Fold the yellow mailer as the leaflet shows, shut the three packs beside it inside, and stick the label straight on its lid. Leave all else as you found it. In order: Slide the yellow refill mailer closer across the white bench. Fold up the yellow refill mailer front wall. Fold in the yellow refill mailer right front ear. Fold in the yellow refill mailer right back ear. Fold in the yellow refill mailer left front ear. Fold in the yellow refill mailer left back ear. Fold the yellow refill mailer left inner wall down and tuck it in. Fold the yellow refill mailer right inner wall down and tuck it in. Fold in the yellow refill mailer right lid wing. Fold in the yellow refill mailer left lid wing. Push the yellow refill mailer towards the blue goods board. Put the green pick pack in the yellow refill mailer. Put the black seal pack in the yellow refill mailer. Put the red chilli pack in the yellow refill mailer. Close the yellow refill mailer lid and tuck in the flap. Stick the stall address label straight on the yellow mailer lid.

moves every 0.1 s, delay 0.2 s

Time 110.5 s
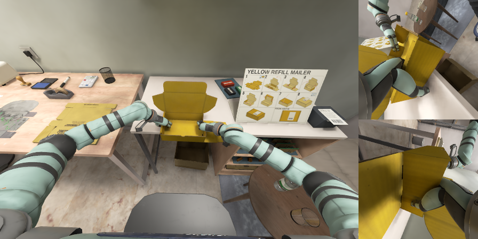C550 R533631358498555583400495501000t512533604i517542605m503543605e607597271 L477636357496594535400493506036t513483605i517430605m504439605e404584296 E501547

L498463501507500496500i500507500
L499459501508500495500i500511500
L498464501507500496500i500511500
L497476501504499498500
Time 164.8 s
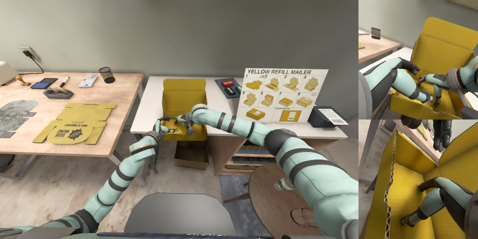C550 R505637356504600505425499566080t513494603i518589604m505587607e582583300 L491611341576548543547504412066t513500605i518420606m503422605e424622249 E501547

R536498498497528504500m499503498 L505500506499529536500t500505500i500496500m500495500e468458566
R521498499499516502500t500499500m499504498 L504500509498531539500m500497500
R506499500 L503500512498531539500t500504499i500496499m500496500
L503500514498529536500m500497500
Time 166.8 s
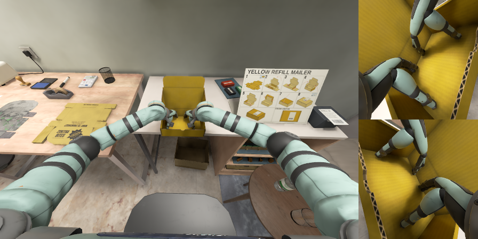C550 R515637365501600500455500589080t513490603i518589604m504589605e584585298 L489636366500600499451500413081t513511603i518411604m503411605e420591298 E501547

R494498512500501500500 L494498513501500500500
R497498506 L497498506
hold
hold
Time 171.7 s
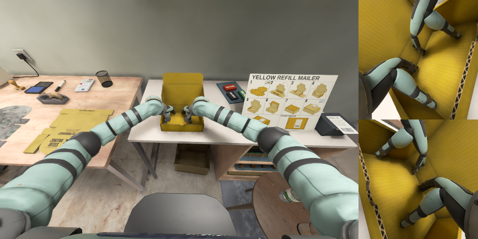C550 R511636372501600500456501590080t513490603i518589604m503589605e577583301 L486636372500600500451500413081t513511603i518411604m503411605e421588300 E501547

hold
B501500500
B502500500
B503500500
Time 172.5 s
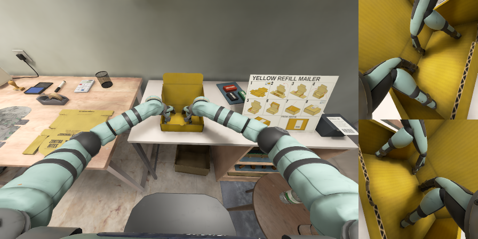C550 R512636372501600500456500590080t513490603i518589604m503589605e577583302 L486636373500600500451500413081t513511603i518411604m503411605e421588301 E501547

B509500500
B510500500
B510501500
B510501500
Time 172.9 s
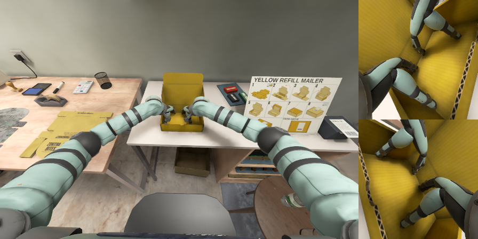C550 R512636372501600500456501590080t513490603i518589604m504589605e577583301 L486636373500600500451500413081t513511603i518411604m503411605e421588300 E501547

B509500500
B509500500
B508500500
B507501499
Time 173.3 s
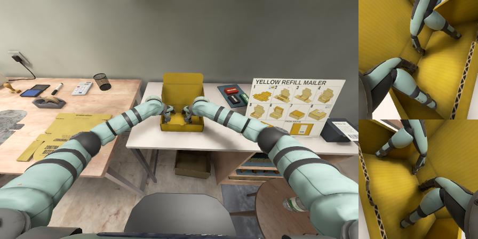C550 R512636372501600500456501590080t513490603i518589604m504589605e577583301 L486636372500600500451500413081t513511603i518411604m503411605e421588300 E501547

B506501499
B505500500
hold
Rm500501500
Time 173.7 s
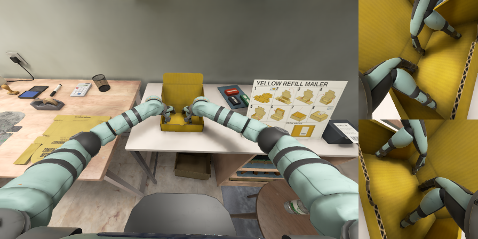C550 R512636372501600500456501590080t513490603i518589604m504589605e577583301 L486636372500600500451500413081t513511603i518411604m503411605e421588300 E501547

B501500500
B503500500
B504500500
B505500500
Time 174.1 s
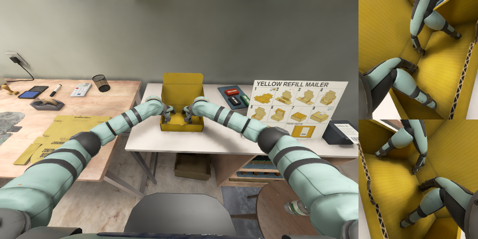C550 R511636372501600500456500590080t513490603i518589604m504590605e577583302 L486636373500600500451500413081t513511603i518411604m503411605e421588301 E501547

Rm499500500 B506501500
B508501500
B509500500
B510500500
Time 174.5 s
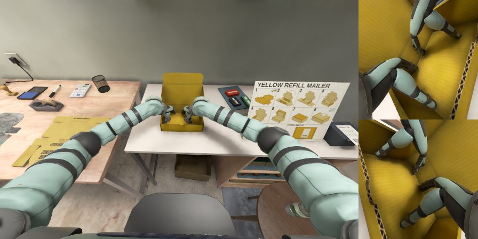C550 R511636372500600500456500590080t513490603i518589604m503590605e577583301 L486636373500600500451500413081t513511603i518411604m503411605e421588301 E501547

B510501500
Rm500500499 B510501500
B510500500
Rm501501500 B509500500
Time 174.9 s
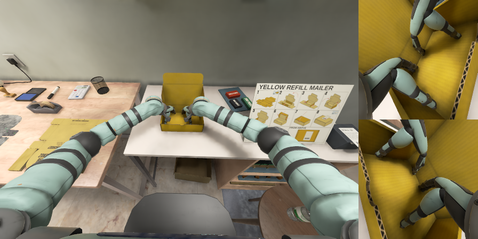C550 R511636372500600500456501590080t513490603i518589604m503589605e576583301 L486636373500600500451500413081t513511603i518411604m503411605e421588300 E501547

B509501500
B508501500
B507500500
B505500500
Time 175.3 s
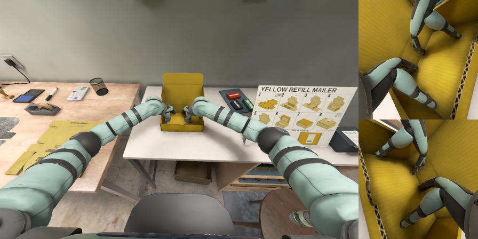C550 R511636372501600500456500590080t513490603i518589604m504589605e577583301 L486636373500600500451500413081t513511603i518411604m503411605e421588300 E501547

Rm499501500 B504500500
hold
B501500500
B501500500
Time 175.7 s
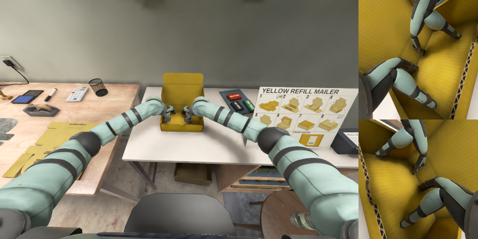C550 R511636371501600500456501590080t513490603i518589604m504590606e577583301 L486636372500600500451500413081t513511603i518411604m503411605e421588300 E501547

B503500500
B504500500
Rm500500499 B506500500
B507501500
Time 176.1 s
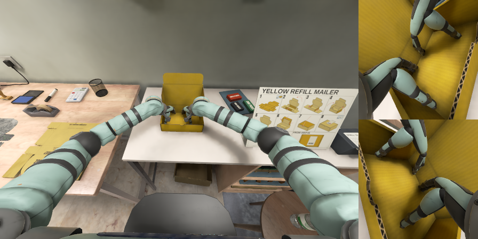C550 R512636372501600500456500590080t513490603i518589604m503590606e577583302 L486636373500600500451500413081t513511603i518411604m503411605e421588301 E501547

B508501500
B509500500
B510500500
B510501500
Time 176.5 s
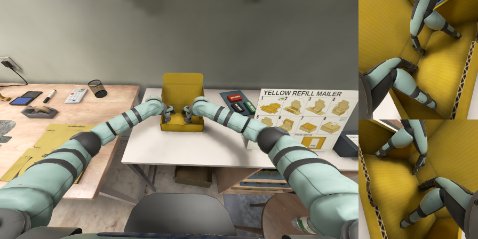C550 R511636372501600500456501590080t513490603i518589604m503589605e577583301 L486636373500600500451500413081t513511603i518411604m503411605e421588300 E501547

Rm500501500 B510501500
B510500500
Rm500501501 B509500500
B508500500
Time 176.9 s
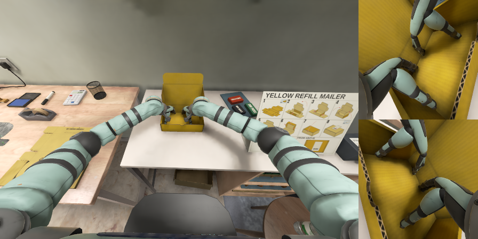C550 R511636372501600500456501590080t513490603i518589604m503589605e577583301 L486636373500600500451500413081t513511603i518411604m503411605e421588300 E501547

B508501500
B507501500
B505500499
Rm500500499 B503500500
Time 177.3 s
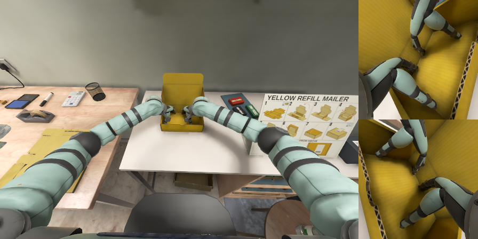C550 R511636372500600500456500590080t513490603i518589604m504590606e577583301 L486636373500600500451500413081t513511603i518411604m503411605e421588300 E501547

B502500500
hold
B502500500
B504500500
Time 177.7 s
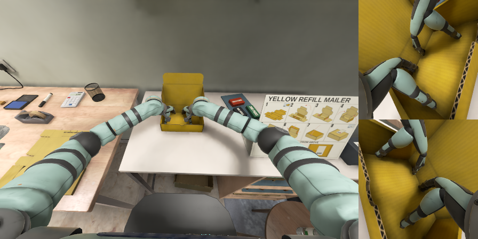C550 R511636371501600500456501590080t513490603i518589604m504589605e577583301 L486636372500600500451500413081t513511603i518411604m503411605e421588301 E501547

B506500500
B508501500
B509501500
B510500500
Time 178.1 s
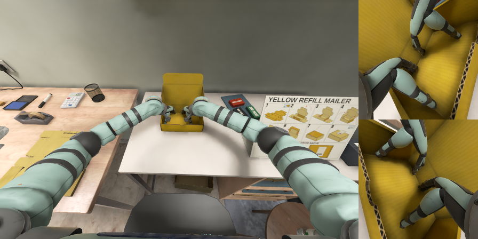C550 R511636372501600500456500590080t513490603i518589604m504589605e577583302 L486636373500600500451500413081t513511603i518411604m503411605e421588301 E501547

B509500500
Rm499501500 B508500500
B507500500
B505501500
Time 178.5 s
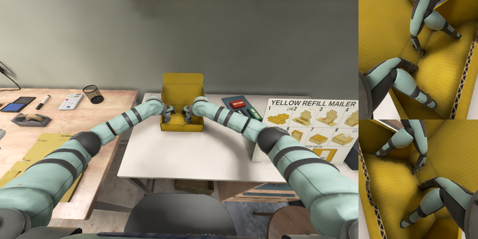C550 R511636371501600500456501590080t513490603i518589604m504589605e577583301 L486636372500600500451500413081t513511603i518411604m503411605e421588300 E501547

Rm500501500 B503501500
hold
hold
hold
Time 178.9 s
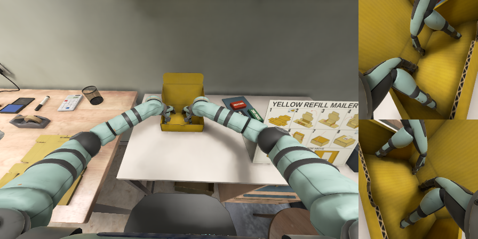C550 R512636371501600500456501590080t513490603i518589604m503590605e577583301 L486636372500600500451500413081t513511603i518411604m503411605e421588300 E501547

hold
hold
hold
R504491494 L503491494
R508482488 L506481488
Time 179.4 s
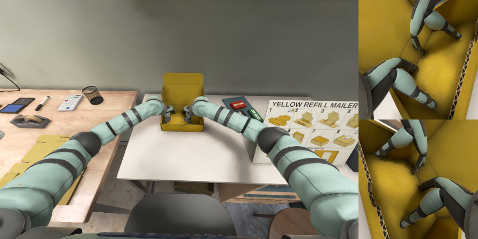C550 R511636372501600500456501590080t513490603i518589604m503590605e577583302 L486636373500600500451500413081t513511603i518411604m503411605e421588301 E501547

R507469486m500499500 L506466486
R503457485 L502454485
R500449483 L498454479
R499447479500499499500 L494463470
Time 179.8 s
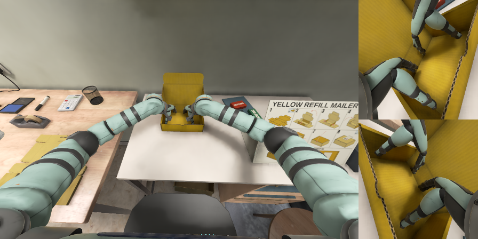C550 R514629368501600500456500590080t513490603i518589604m503590605e582581301 L487628369500600500451500413081t513511603i518411604m503411605e419586301 E501547

R499449472502495497500 L487476457
R500453465503492495500 L479487448t500498501i500502501m500502500
R501456459504489494500 L473493455t500493502i500504501
R502458454505487493500 L469496469499501500500t500498501i500502501
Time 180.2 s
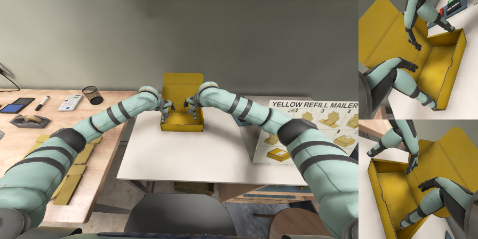C550 R514608359502600502453499588080t513490603i518589604m503589605e589572302 L485613356500600501451501413081t513511603i518411604m503411605e409582299 E501547

R502460452505485492500 L464497478500502500500t500496501i500503501m500501500
R502463453505485491500 L460498482500502500500t500488502i500509502m500505500
R502466456505486492500 L456498485500502499500t500496500i500504500
R502469462504488493500 L454498487501503499500t500498500m500505500
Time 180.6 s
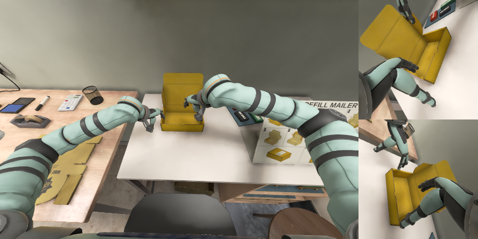C550 R515590341511599512437498578080t513490603i518589604m503589605e596561302 L471611341501600502449502414081t513507604i518414605m503412605e393581289 E501547

R501480477502493495500 L454498488501503500500i500500499m500504500
L456498489501503500500i500503500m500505500
R501498498 L460498490501502499500t500500499i500504500m500505500
R501499499 L466498491501502499500t500500499m500503500
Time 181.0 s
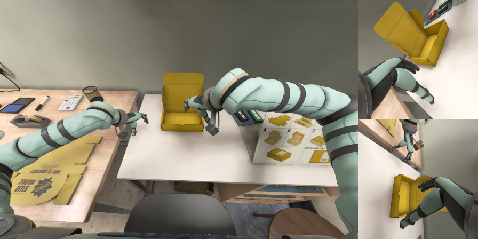C550 R516578326518596521425500567080t513490603i518589604m503589605e599549303 L452611336502600503446504416071t513502605i518419606m503418605e378573273 E501547

L480498494t500498499
Lt500499500m500501500
Lt500491501i500506500m500504500
Lt500498500i500500499m500501500
